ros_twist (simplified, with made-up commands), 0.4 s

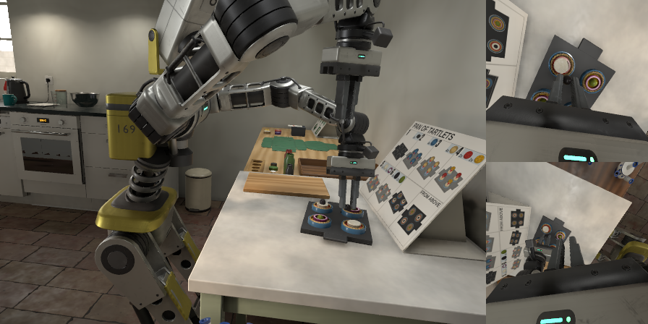R 420 -207 313, 0 0 -100, -89 -45 0, 12. L 497 -85 71, -1 -24 -97, -100 2 1, 17. Base. Camera 219 -833 362, 0 97 -25, 100 1 5

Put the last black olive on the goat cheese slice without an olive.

right_twist: {linear: {x: 0.000, y: 0.000, z: 0.000}, angular: {x: 0.00, y: 0.00, z: 0.00}}
right_gripper: {position: 0.012}
left_twist: {linear: {x: 0.027, y: -0.051, z: -0.002}, angular: {x: 0.00, y: 0.00, z: 0.22}}
left_gripper: {position: 0.014}
cmd_vel: {linear: {x: 0.000, y: 0.000}, angular: {z: 0.000}}
